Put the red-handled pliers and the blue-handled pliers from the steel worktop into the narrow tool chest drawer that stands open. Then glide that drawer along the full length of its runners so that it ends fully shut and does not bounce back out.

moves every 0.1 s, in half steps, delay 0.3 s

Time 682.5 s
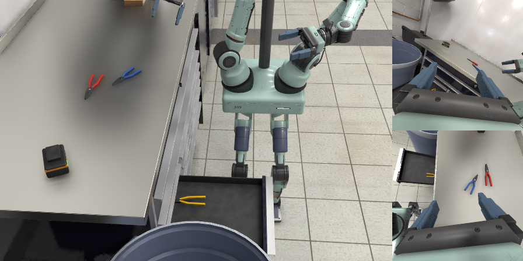C540 R457720691469573439408460498094e545693708 L570715619404507471470474592094e656706705

hold
R487502493500500498500
R467506484499498494500
R435516469498498489500
R409524457497498485500
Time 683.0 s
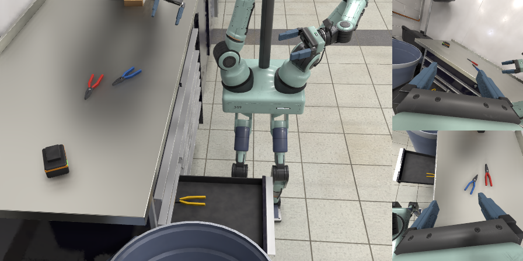C540 R456720691470573439408460498094e545693708 L571715619404507471470474592094e656706705

R394532443498500481500
R390536434498502481500
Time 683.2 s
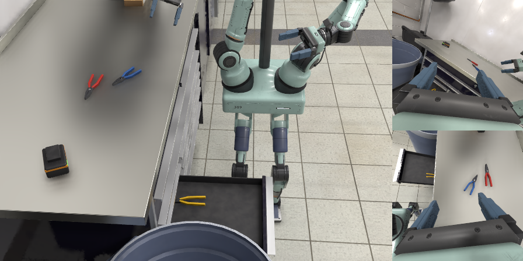C540 R452721689472574439407462497094e540692708 L571715619404507471470474592094e656706705

R391540428498506481500
R392542425496508481492
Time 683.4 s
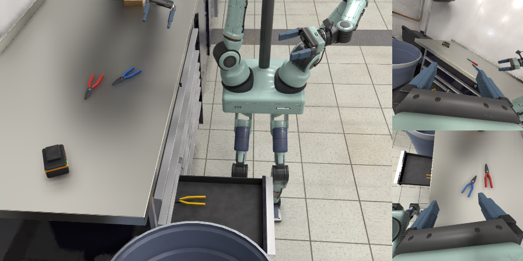C540 R443723685476575438406467497094e530690707 L570715619404507471471474592094e656706705

R395544421496508483500
R397546420496508483493
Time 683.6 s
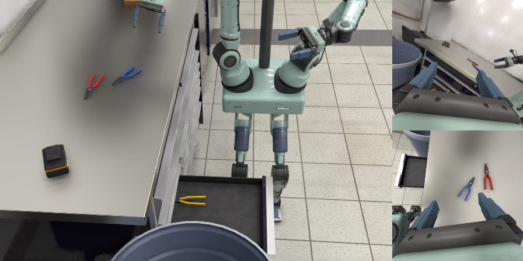C540 R434726679480576438404473498094e519690705 L570715619404507471471474592094e656706705

R399548418497508485500
R401550418497506485492
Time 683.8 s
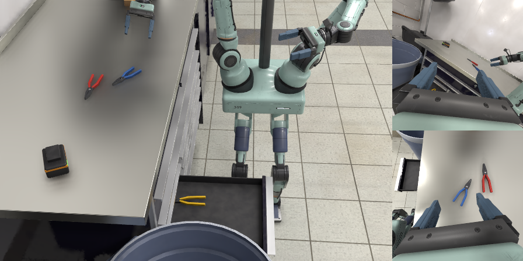C540 R424730672483576438402479500086e508691703 L571715619404507471470474592094e656706705

R402554417499506487500
R404556415498506489493
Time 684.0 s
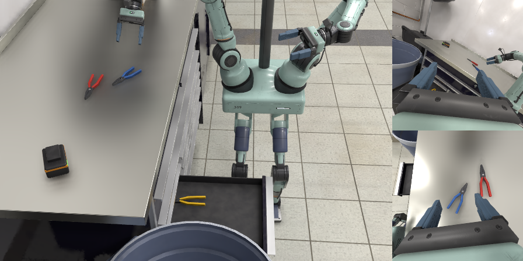C540 R416734665486577437401484503079e499693699 L570715619404507471470474592094e656706705

R407558414498506491500
R409560414496506491496
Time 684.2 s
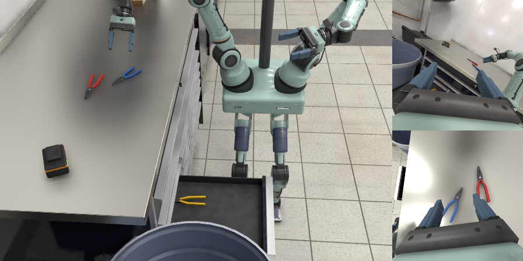C540 R407739658488577437401489504071e489697696 L571715619404507471470474592094e656706705

R412560415496508491500
R416562418496510489500
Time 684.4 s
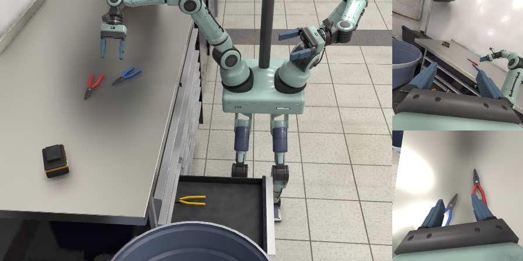C540 R399744651490577437401492506064e480702692 L570715619404507471470474592094e656706705

R429556431496510491500
R448550449497508493500
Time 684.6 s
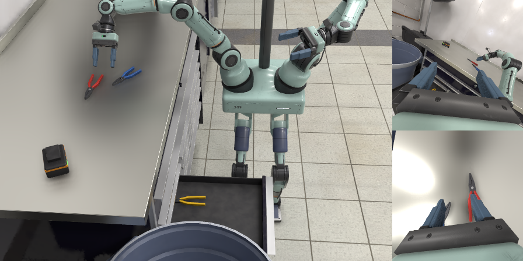C540 R391749643491577436400495508060e471709688 L571715619404507471470474592094e656706705

R469534473
hold
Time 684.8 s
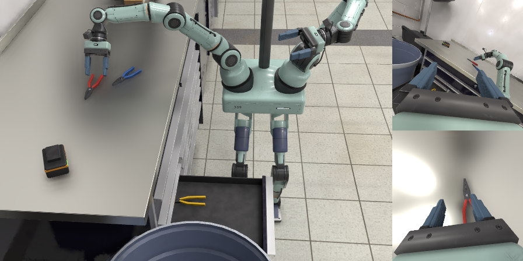C540 R385754636492576436401499511060e463718685 L570715619404507471470474592094e656706705

R495504497
hold
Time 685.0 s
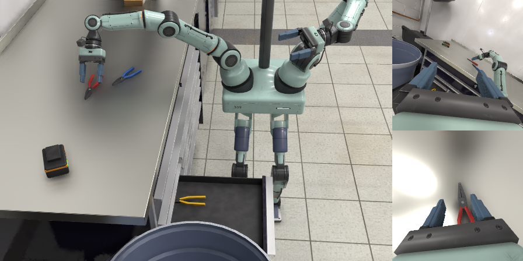C540 R381758633492576436401500512060e459723684 L570715619404507471470474592094e656706705

hold
R500500500500500500497
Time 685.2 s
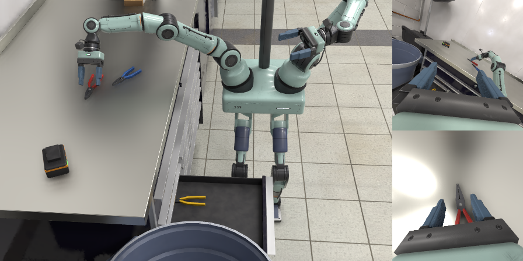C540 R381758633492576436401500513060e459723683 L570715619404507471470474592094e656706705

R500502500
R498506500
R498512500500502500500
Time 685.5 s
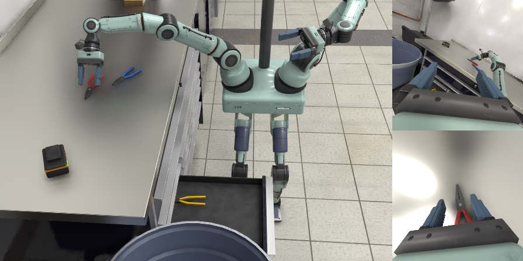C540 R381759633492576436401500513057e459723683 L570715619404507471470474592094e656706705

R496514499
R498514498500502500496
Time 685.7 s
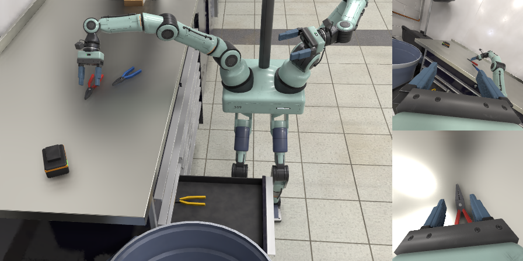C540 R381759633492576436401500513057e459724683 L570715619404507471470474592094e656706705

R498514498500502500500
R498514498
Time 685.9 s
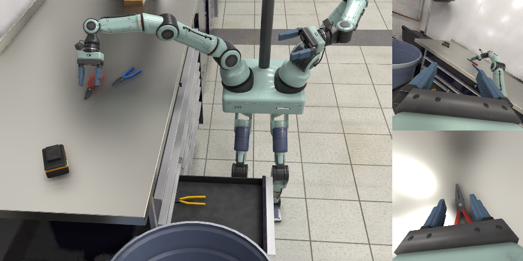C540 R380760633491576436401500513057e459723683 L570715619404507471470474592094e656706705

R496514499500502500500
R496514499
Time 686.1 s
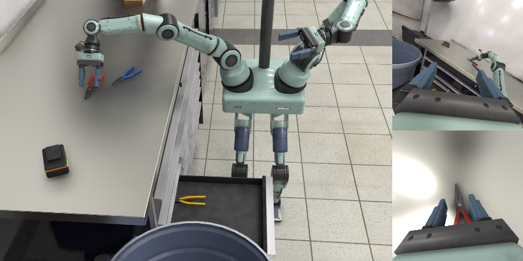C540 R380761633491576436401500514053e459723683 L570715619404507471470474592094e656706705

R498514500
R498514500500500500497
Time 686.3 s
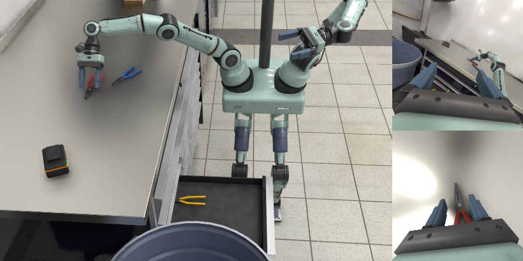C540 R380762632491576436401500514053e459723683 L570715619404507471470474592094e656706705

R500514500
R500514500
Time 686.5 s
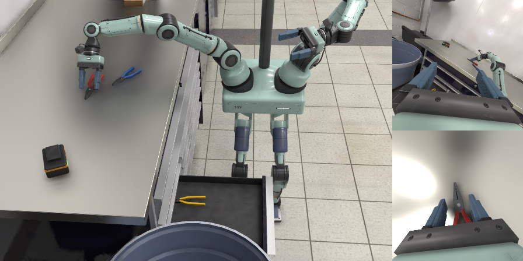C540 R380763632490576436401500515053e459724683 L570715619404507471470474592094e656706705

R500500500
hold
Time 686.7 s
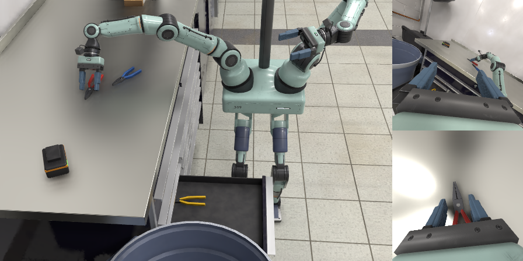C540 R380764632491576436401500515049e459723683 L570715619404507471470474592094e656706705

hold
hold
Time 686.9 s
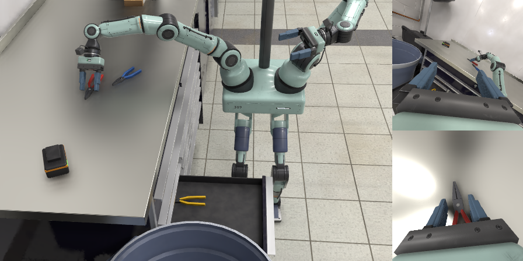C540 R380764632490576435401500515049e459723683 L571715619404507471471474592094e656706705

hold
hold
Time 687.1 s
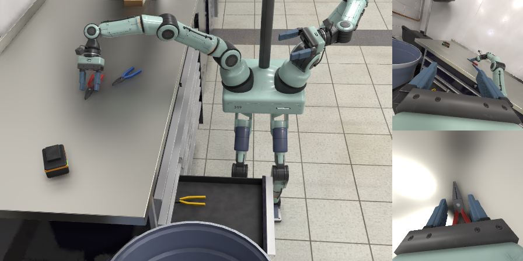C540 R380764632491576436401500515050e459724683 L570715619404507471470474592094e656706705

R500500500500500500460
R500500500500500500460
R500500500500500500460
R500500500500500500490
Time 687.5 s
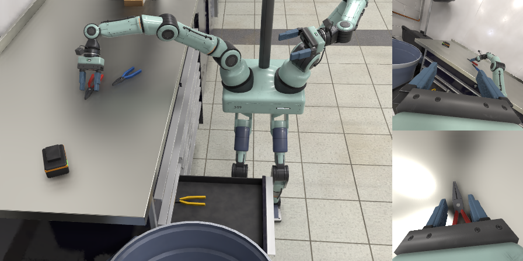C540 R380764632490576436401500515050e459724683 L570715619404507471470474592094e656706705

R500500500500500500490
R500488500500500500490
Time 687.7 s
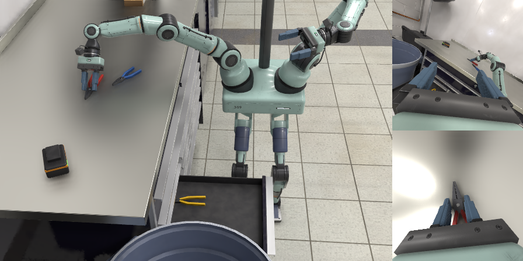C540 R380764632490576436401500515022e459723683 L570715619404507471470474592094e656706705

R500472500
R500456500
R502448500
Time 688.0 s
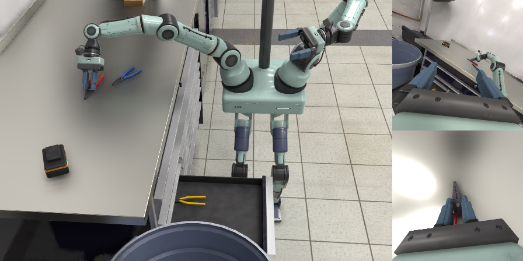C540 R380764632491576436401500515022e459724683 L570715619404507471470474592094e656706705

R502458500
hold
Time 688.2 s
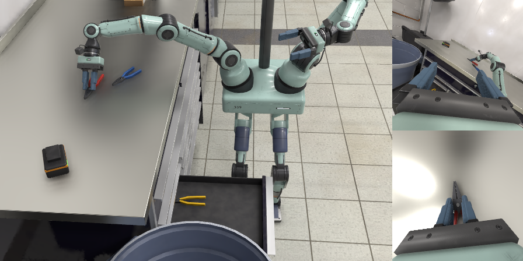C540 R380762632491576436401500515022e459724683 L570715619404507471470474592094e656706705

hold
hold
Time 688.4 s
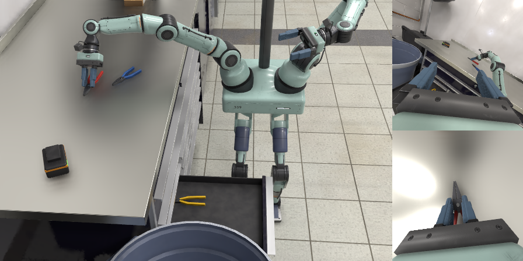C540 R380758632490576436401500515022e458724683 L570715619404507471470474592094e656706705

R517488487500498500500
R539478474502494500500
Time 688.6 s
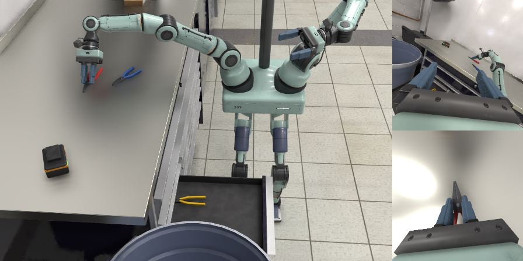C540 R380756632490576436401500515022e458725683 L570715619404507471470474592094e656706705

R572468455502490498500
R595468443504486499500
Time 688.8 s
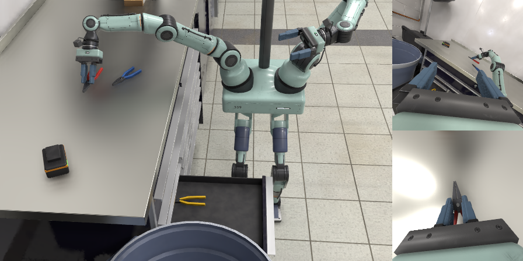C540 R380756632490576436401500515022e458724683 L570715619404507471470474592094e656706705

R611468435502486498500
R618470432502486498500
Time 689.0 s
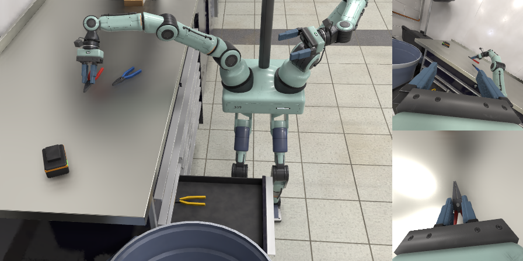C540 R383754630492576436401500513022e462720682 L570715619404507471470474592094e656706705

R622474433502486498500
R624478433502486498500
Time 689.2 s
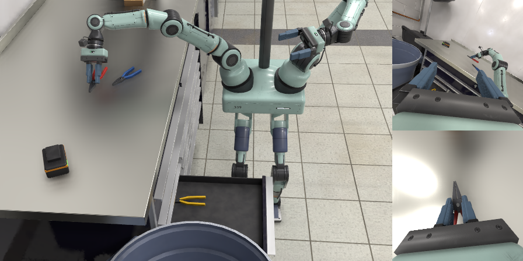C540 R392751624494577436400500509022e468714681 L570715619404507471470474592094e656706705

R623480435502488498500
R623482437502488498500
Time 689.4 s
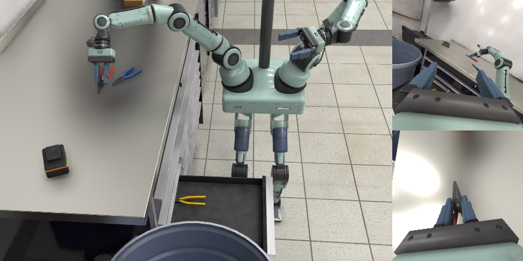C540 R402749619497577436400501505022e475708682 L570715619404507471470474592094e656706705

R624484440502490498500
R624488440502490498500
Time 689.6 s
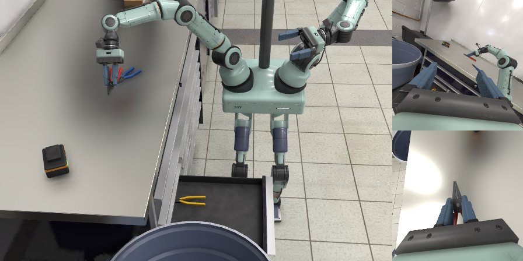C540 R412747613500577437400501501022e480704684 L570715619404507471470474592094e656706705

R627492438500490498500
R626496440500490498500
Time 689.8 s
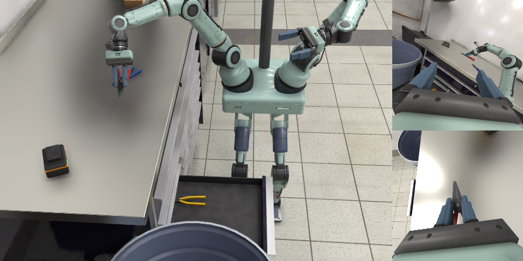C540 R423746607502578437400501498022e484701686 L570715619404507471470474592094e656706705

R626500440500490500500
R628506443500490500500
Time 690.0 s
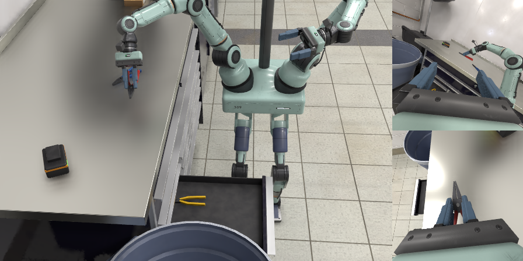C540 R433745602504578438400502495022e488699689 L570715619404507471470474592094e656706705

R627512444500490500500
R625520444500490498500
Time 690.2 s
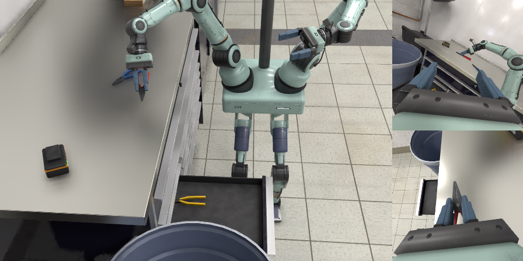C540 R444745597507578438400502492022e490697690 L570715619404507471470474592094e656706705

R623528446498490498500
R621538445498488500500
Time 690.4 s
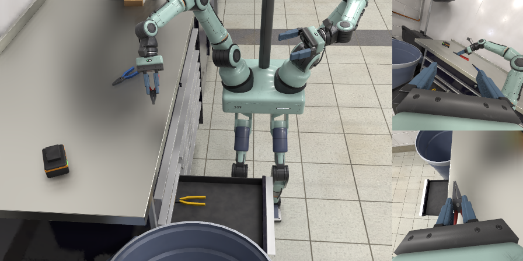C540 R455745592508578438401502489022e491697691 L570715619404507471470474592094e656706705

R616550448498488500500
R612562449498488500500
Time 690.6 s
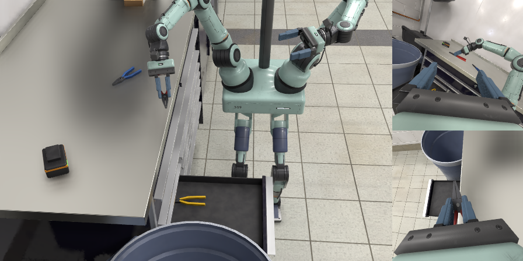C540 R466747587510578438401502486022e492697690 L570715619404507471470474592094e656706705

R601578453498488500500
R590592455498488500500
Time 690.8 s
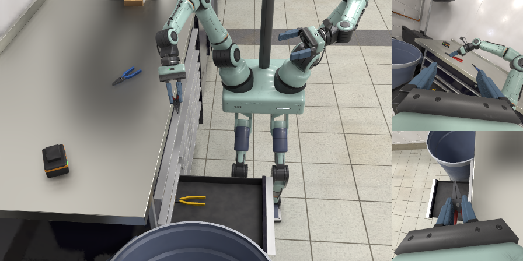C540 R476750582512577438401502483022e492697689 L570715619404507471470474592094e656706705

R577604460498490500500
R566614463498490500500
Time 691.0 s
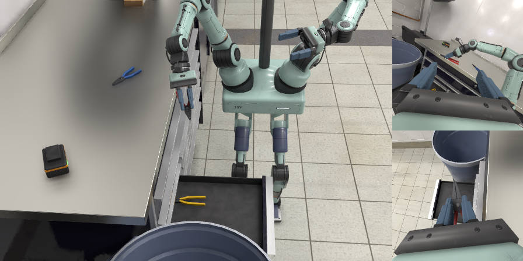C540 R486756577515577438402502480022e491698685 L570715619404507471470474592094e656706705

R550622470
R539628474500494500500
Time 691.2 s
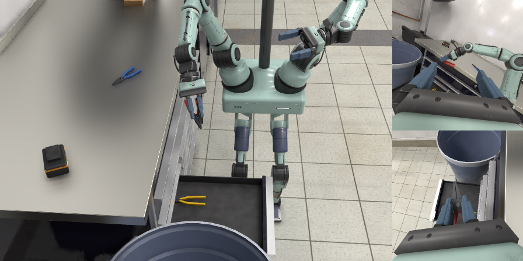C540 R493764573517577438403502476022e490700680 L570715619404507471470474592094e656706705

R527632479500498500500
R520634484500500500500
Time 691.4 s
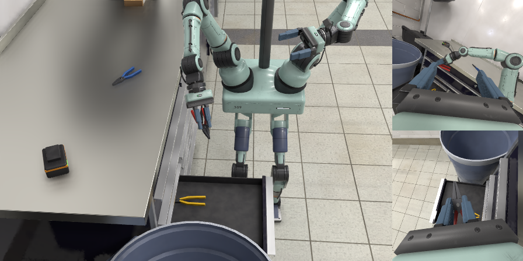C540 R499774570519576438404502473022e489702675 L570715619404507471470474592094e656706705

R513634487500506500500
R510636490500508500500
